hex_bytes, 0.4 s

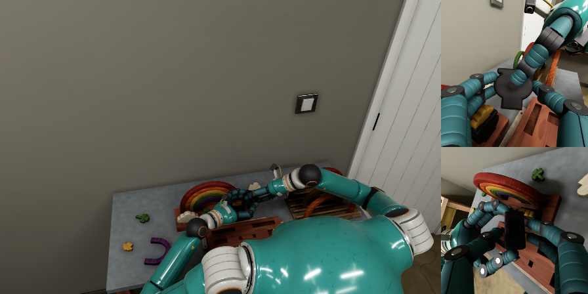R 111 877 797, -74 65 18, 63 59 51, 35, tips 0 -26 145, 12 25 146, -12 25 146. L 94 883 791, 75 13 65, 65 0 -76, 49, tips 0 33 145, 12 -33 147, -12 -33 146. Base. Camera 1016, 0 63 78, 100 1 0

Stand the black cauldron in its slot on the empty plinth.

80780680C800800800D578008348008007D58008007B27FF800800800800800800BAF800800800800800800800800800800800800
